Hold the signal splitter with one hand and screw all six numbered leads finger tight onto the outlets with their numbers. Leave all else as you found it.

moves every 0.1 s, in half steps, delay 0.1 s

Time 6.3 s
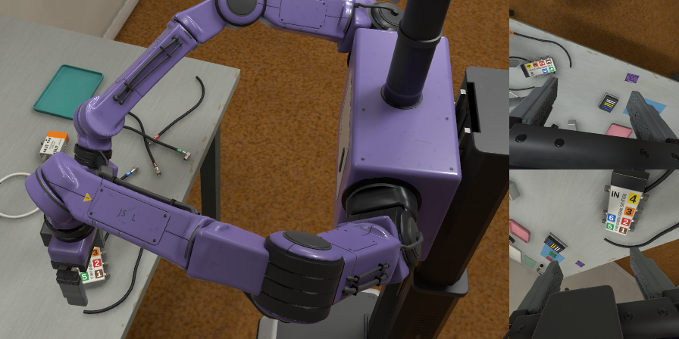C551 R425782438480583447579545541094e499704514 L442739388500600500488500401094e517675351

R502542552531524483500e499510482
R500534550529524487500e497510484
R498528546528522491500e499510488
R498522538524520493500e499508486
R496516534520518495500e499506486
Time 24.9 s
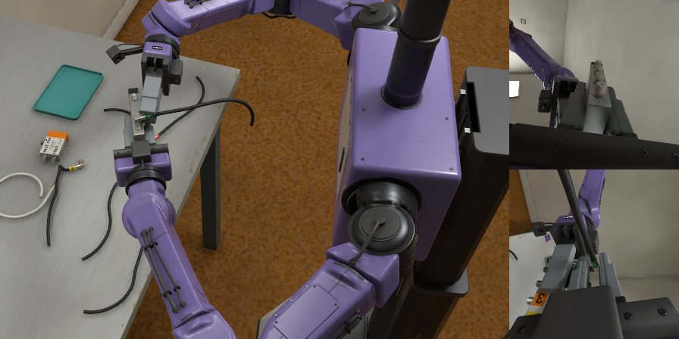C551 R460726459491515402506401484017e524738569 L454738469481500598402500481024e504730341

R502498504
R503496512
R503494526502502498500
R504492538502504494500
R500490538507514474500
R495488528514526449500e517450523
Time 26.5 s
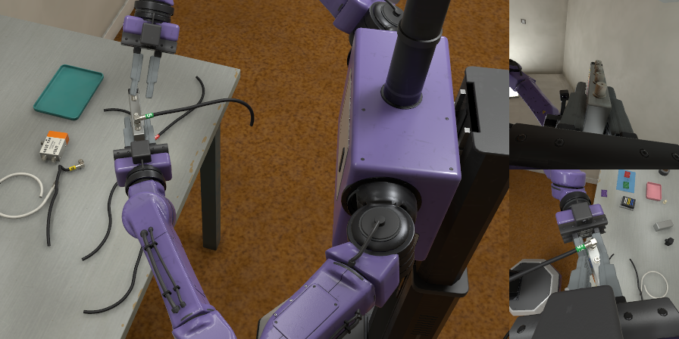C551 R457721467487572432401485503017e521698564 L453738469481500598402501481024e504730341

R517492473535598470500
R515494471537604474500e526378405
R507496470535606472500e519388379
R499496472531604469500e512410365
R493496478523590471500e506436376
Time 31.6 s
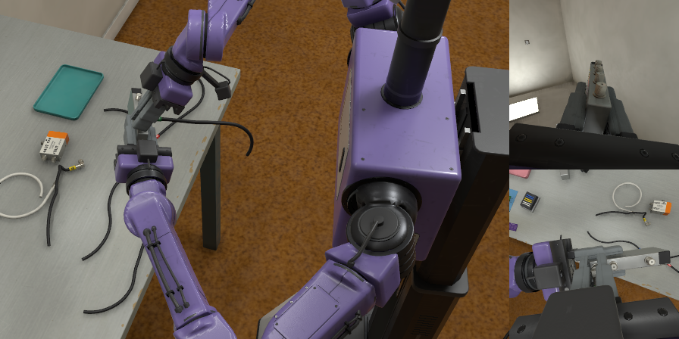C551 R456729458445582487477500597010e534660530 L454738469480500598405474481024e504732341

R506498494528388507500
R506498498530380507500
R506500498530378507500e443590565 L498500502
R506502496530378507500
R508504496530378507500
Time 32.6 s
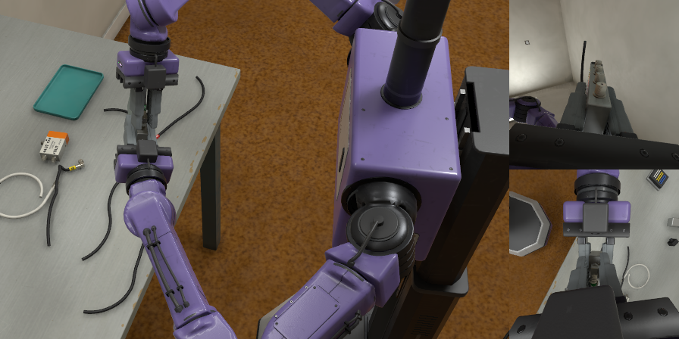C551 R459729457493593464415476454017e513688545 L453738469480501598405474481024e504732341

R506502504530378507500
R504502506530378509500
R504502508532378509500e475510427
R502500508530386509500e479508435
R502500504522420505500
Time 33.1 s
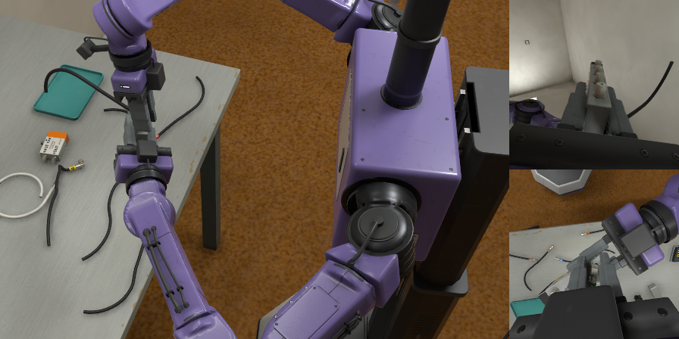C551 R460730459510599490489491401017e505692531 L453738469480500598405474481024e504732341

hold
R500500500504488502500
R500500502
hold
R502500500500500500500
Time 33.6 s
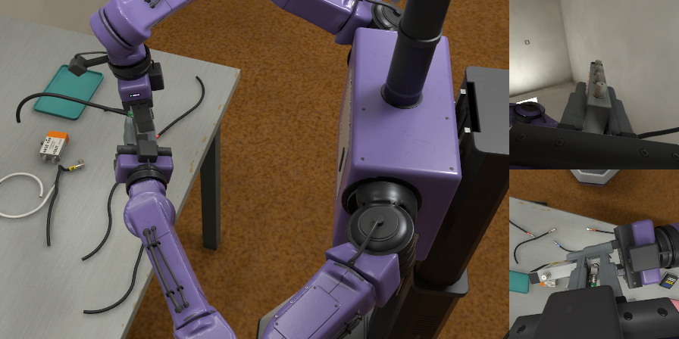C551 R459730459510600499515498401017e503693525 L454738469480500598405474481024e504732341

R502500500498504500482
R502500498490536498500
R500500496480574497500
R500500496472606493500e517498561
R500500496468618493500
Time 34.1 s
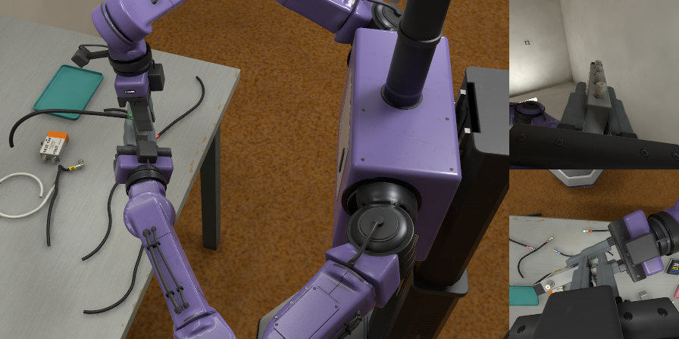C551 R459730458509599490489491401012e504692528 L453738469480501598405474481024e504732341

R498498494468622491500
R496498494468620491500e533486569
R496496492470620491500
R494498494470620491500e540476554
R494498496468622491500
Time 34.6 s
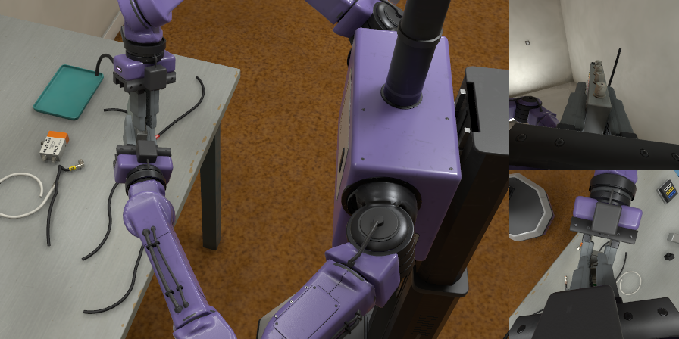C551 R458730457489592463411474462012e513688546 L453738469481500598405474481024e504732341

R494498498468622491500
R494496500468620491500e551442512
R494496502468620491500
R494498502468620491500e551424470
R494498504468622491500
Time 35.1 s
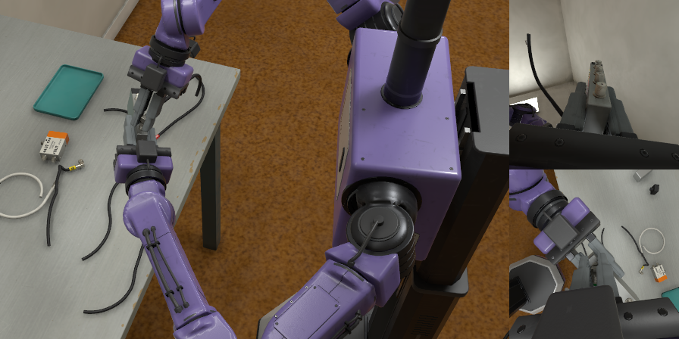C551 R457729457462585464413480545012e521679549 L453738469481500598405474481024e504732341

R494498504468622491500e553414422
R496498506470618493500
R496500506478586495500
R498500504
hold
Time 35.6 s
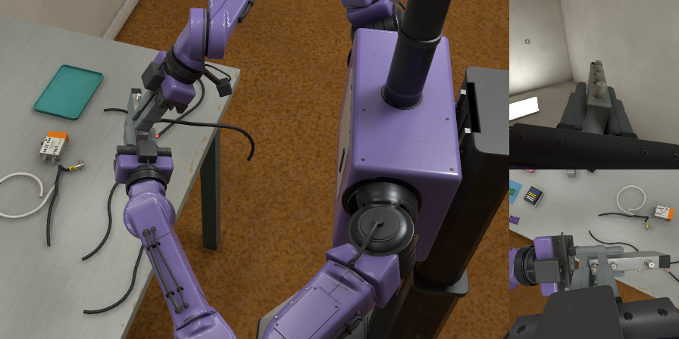C551 R456729458444582486475500597012e534660532 L454738468480500598405474481024e504732341

hold
R498500502500500500500
hold
R500500498500500500510
R500500496506474502505e483520529
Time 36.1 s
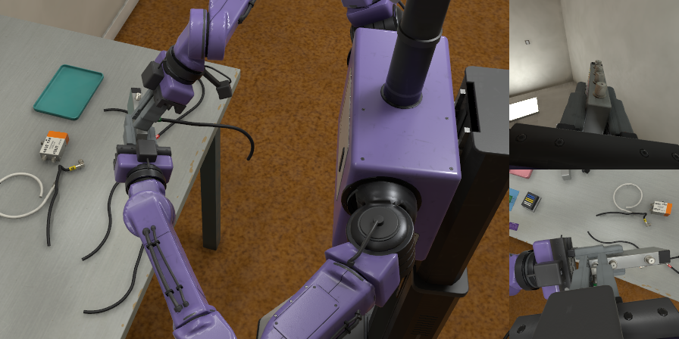C551 R456729458444582486477501597012e534660531 L453738469480500598405474481024e504732341

R502500496516434505500
R502500496526398507500
R504500498530382509500e444588587
R504502496532378509500
R506502496530378509500
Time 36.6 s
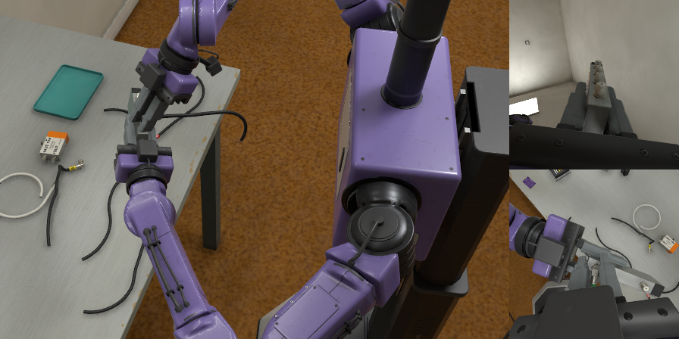C551 R457729457455584469427485567017e527670543 L454738469480501598405474481024e504732341

R506502496530378509500e445580524
R508502498530378509500
R508502500532378509500e447558482
R508502502532378509500e450546464
R508502502532378507500e454536450
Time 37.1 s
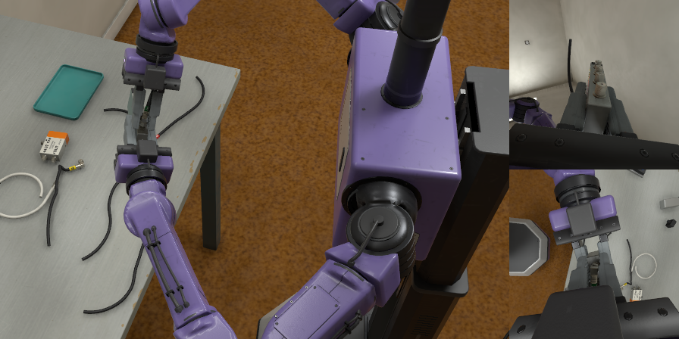C551 R458729457484591461406474478017e515686548 L454738469480501598405474481024e504732341

R508502502530378507500e457526440
R508502504530378507500e463518434
R506502506530378509500e469512431
R504502506532378509500
R502502506532378509500
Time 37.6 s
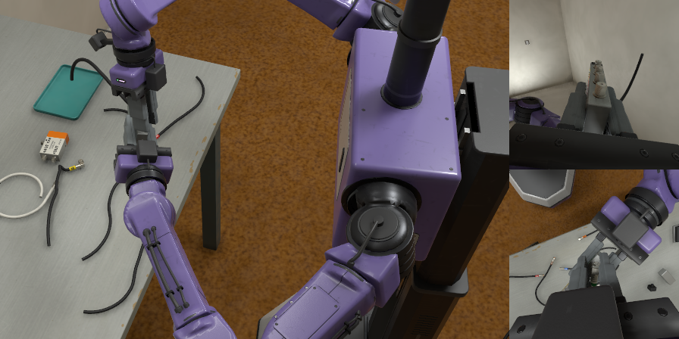C551 R459730458508598481465484408017e506692536 L453738469480500598405474481024e504732341

R500500504526404507500
R500500504514444505500e491506470
hold
hold
hold
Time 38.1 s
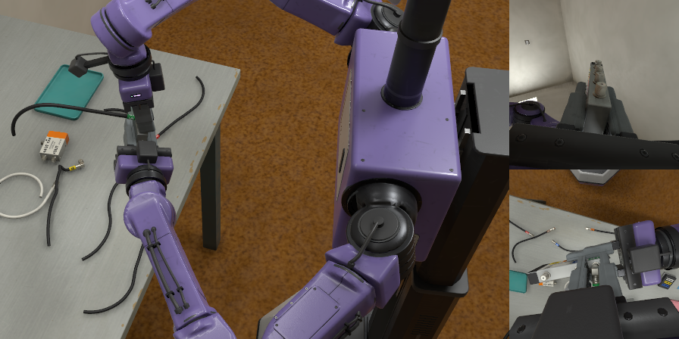C551 R460730459509600499517497401017e504693526 L454738469480500598405474481024e504732341

hold
hold
hold
R502498498490542496483
R502498496480582495500
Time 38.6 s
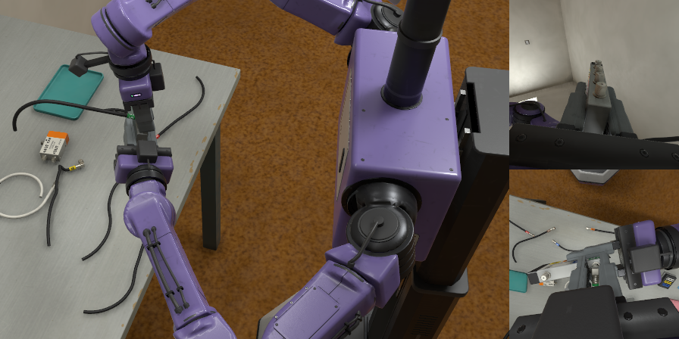C551 R460730459509600499516497401016e504693526 L454738469480500598405474481024e504732341

R500496494472614493500e517492561
R500496494470620491500
R498496492470622491500
R496496492470622491500e535484567
R496496494468622493500e539480562
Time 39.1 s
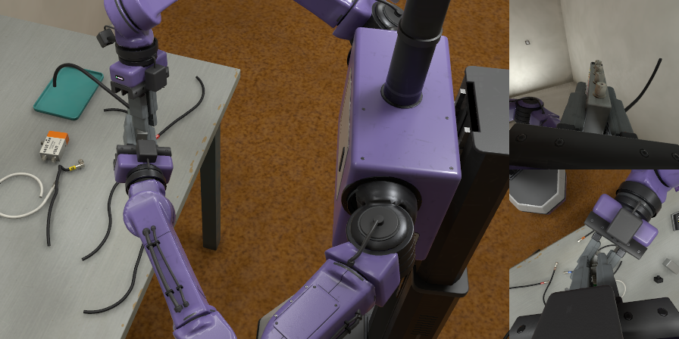C551 R459730458501596472437479425012e507691538 L453738469480501598405474481024e504731341

R494496496468622493500
R494494498468620493500
R494494500468620491500e547452524
R494494500468620491500
R494496500468622491500e550432488
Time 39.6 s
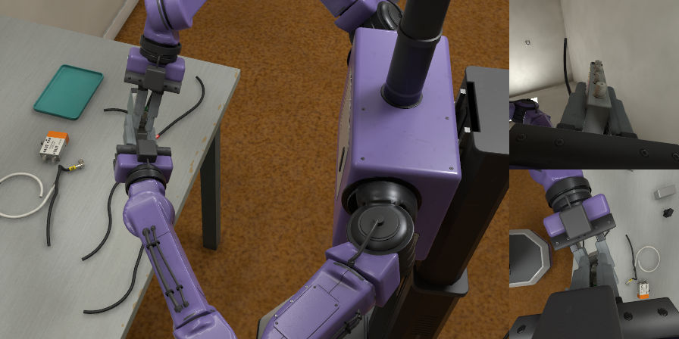C551 R458729457473588461404476511012e517684549 L453738469481501598405474481024e504731341

R494496502468622493500
R494496504468622493500
R496496504468622493500e556414419
R496496506470616493500
R496498504478582497500
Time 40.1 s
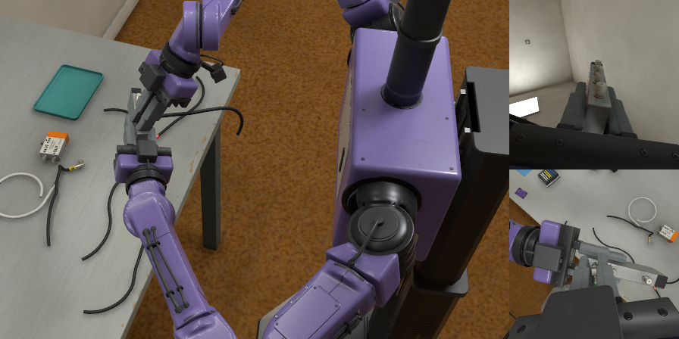C551 R456729458448583478452493587012e529666540 L454738469481500598405474481024e504732341

L500500500500500500500
R498498502
R498498504498502500500
hold
R500498500
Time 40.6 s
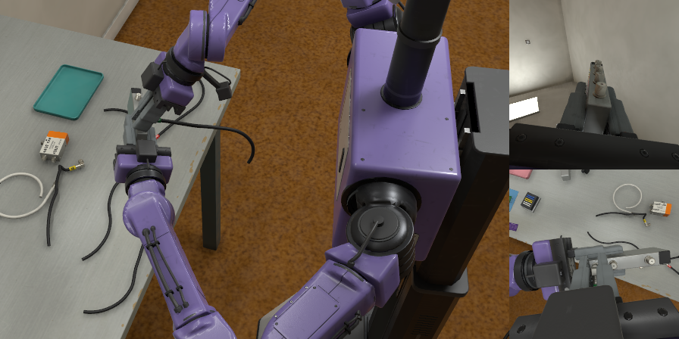C551 R456729458444582487477500597012e534660531 L453738469481501598405475482024e504732341

R500498498502494500510
R502498496510462502505
R504500494520422505500e459552574 L500500500
R504502496528392507500
R504502498530380507500
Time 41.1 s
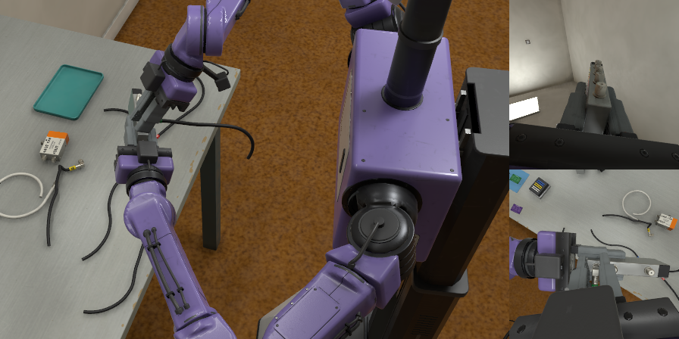C551 R457729457448582478451493587017e531663536 L454738468481500598405474481024e504732341

R504502498530378507500e445592565
R506502496530378509500
R508502496530378509500
R508502500532378509500e448566496
R508502502532378507500e447556478
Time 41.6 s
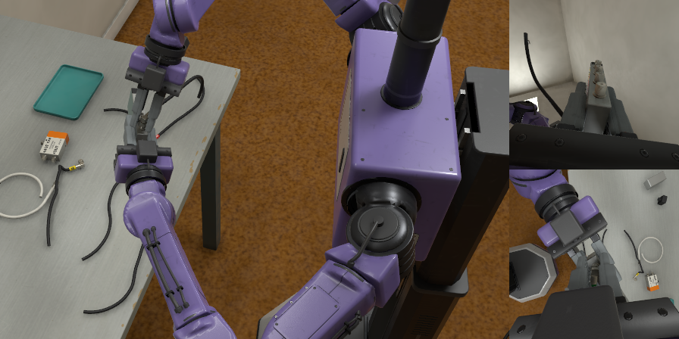C551 R458729457473588461404476511017e519681549 L454738469481500598405474481024e504732341

R508502502532378507500e450544462
R508502502530376507500e454532448
R506502502530376507500e459524438
R506502504530378507500
R504502506532378509500
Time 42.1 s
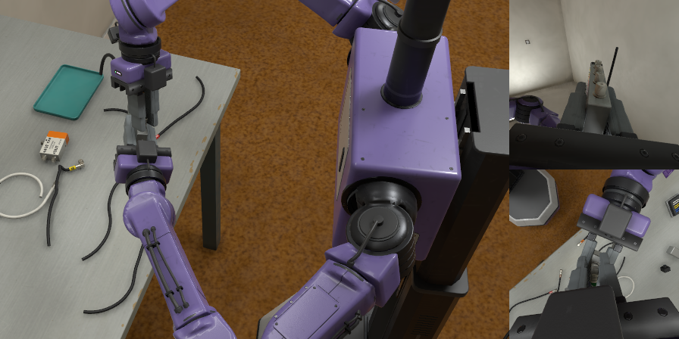C551 R459730457502596472438479424017e509691540 L453738469481500598405474481024e504732341

R504502508532378509500e477508427
R502500508530382509500e481508433
R502500504522416505500e488508454
R500500502512456503500
hold
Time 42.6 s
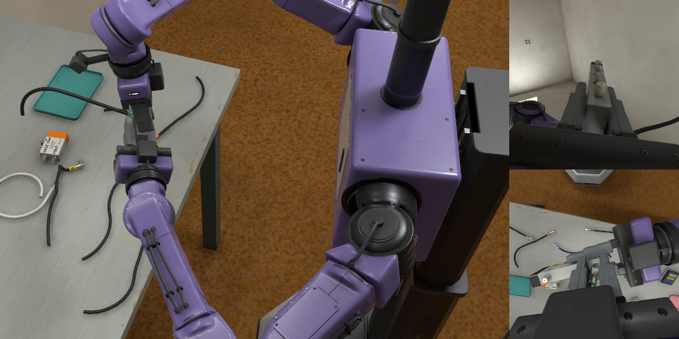C551 R460730459510600498514497401017e504693526 L454738469481500598405474481024e504732341

hold
hold
hold
hold
hold
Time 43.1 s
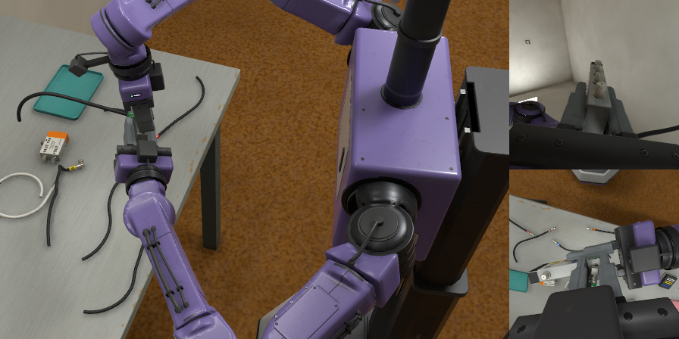C551 R459730459509600500517498401017e503693525 L454738469481500598405474481024e504732341

R502500498490542498483
R500500496478584495500
R498498496470614493500e519494565
R498498496468622491500
R498498494468622491500e529492573
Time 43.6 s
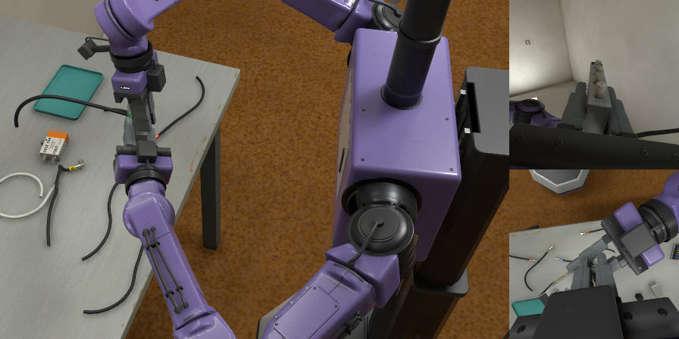C551 R459730458507598483469486406010e505692531 L453738469481501598405474481024e504732341

R496496494468622491500
R496496492468622493500e539480564
R494496496468622493500e542472554
R494496498468622493500
R494496500468620491500
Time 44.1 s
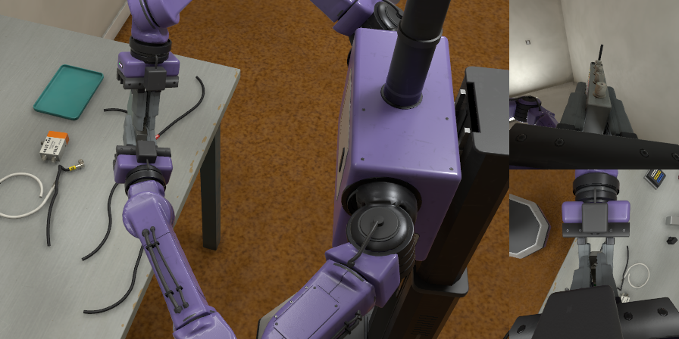C551 R458730457485591462407474474010e513688546 L453738469481500598405474482024e504732341

R494496500468620491500e550440506
R494496500468620491500
R494498502468622491500e551422466
R494498504468622493500
R494498506468622493500e554414420
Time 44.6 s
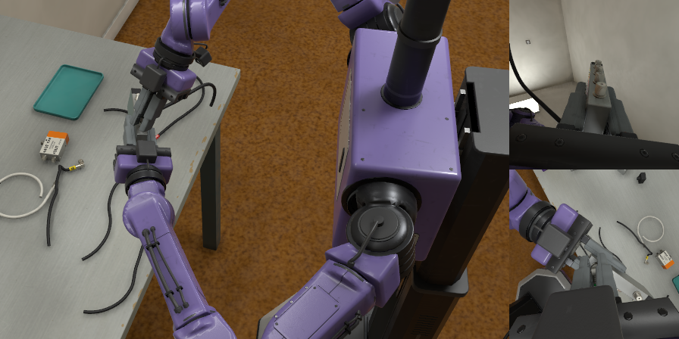C551 R457729457456584468424484564010e524674546 L453738469481500598405474482024e504732341

R496498506470616493500
R496498506478582495500
hold
hold
hold
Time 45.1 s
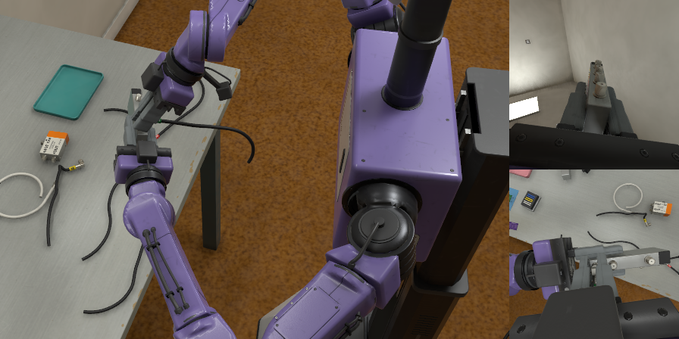C551 R456729458444582487477500597010e534660531 L454738468481500598405474481024e504732341

hold
hold
R502500494510458504510e478526543
R502500492522418505507
R504502494528386507500e444580595
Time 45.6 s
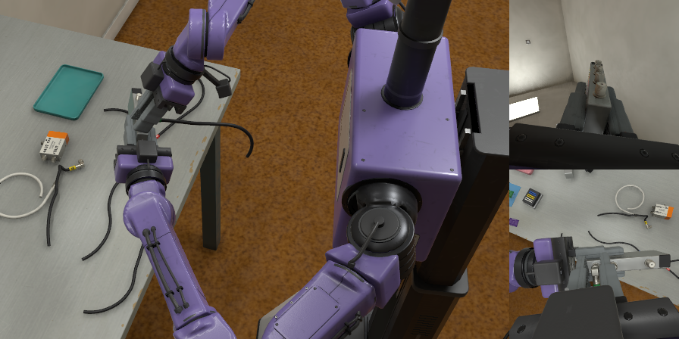C551 R456729457447582481459495591017e531663536 L454738468481500598405474481024e504732341

R504502500530378509500
R504502500530378509500e443594567
R506500496530378509500
R508500496532378507500
R508502498532378507500e450564494
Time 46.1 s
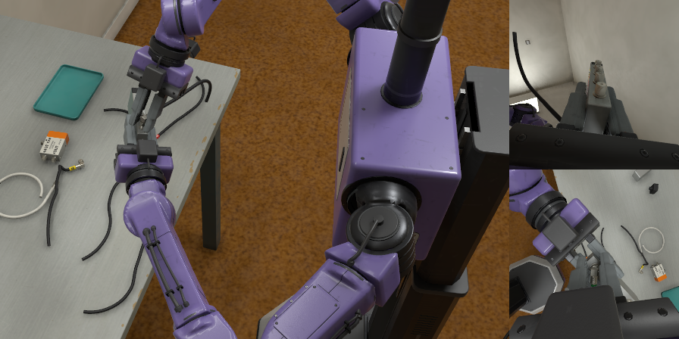C551 R457729457468587462407477528017e521679548 L454738469481500598405474481024e504732341

R508502500530378507500e449556476
R508504502530378507500e450546462
R508502502530376509500e456532448
R508502504530376509500e459522438
R506502504532378509500e465516429
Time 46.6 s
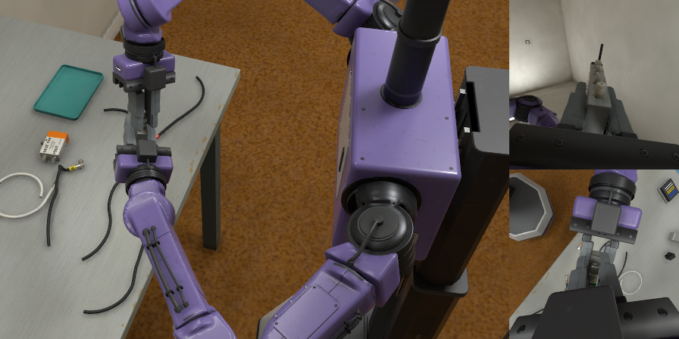C551 R459730457498595468425477437017e510690543 L453738469481500598405474481024e504732341

R504502506532378507500
R504502506532378507500
R502500508530386507500
R500500506520420507500
R500500502510460504500e493506480
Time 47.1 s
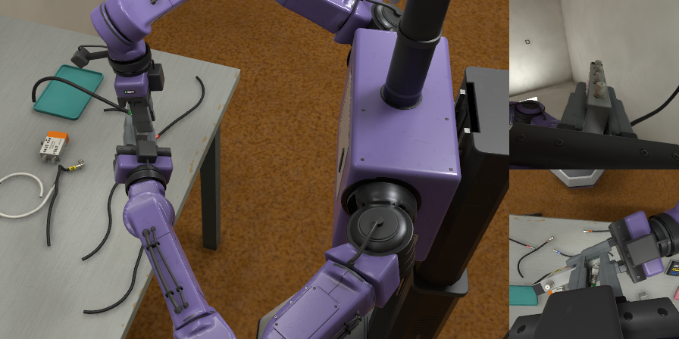C551 R459730459510599496505495400017e504692528 L453738469481500598405474481024e504732341

R502500502504488502500
hold
hold
hold
hold
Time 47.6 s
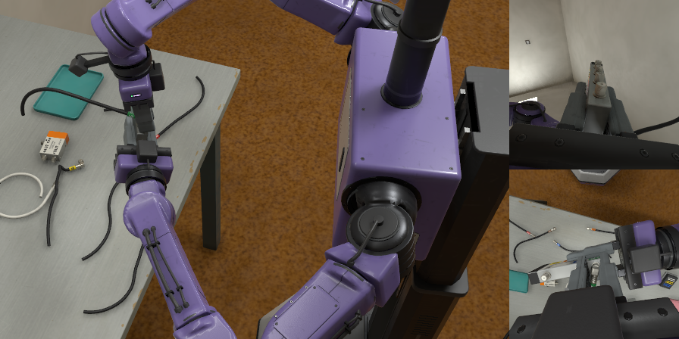C551 R460730459509600500516498401017e503693525 L454738469481500598405474481024e504732341

R500498498490542498482
R500498496478582495500
R498498494470612493500e517496563
R498496494468620493500
R496496494468622493500
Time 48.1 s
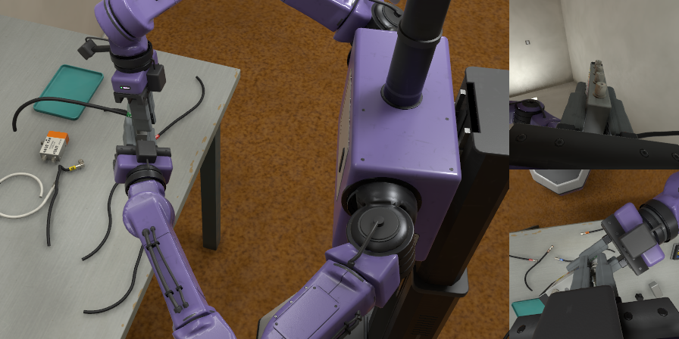C551 R459730458508598483469486406010e505692531 L453738469481501598405474481024e504731341

R496496494468622491500e535486571
R496496494468622491500
R494496496468622493500e542474554
R492496498468622493500
R492496500468620493500
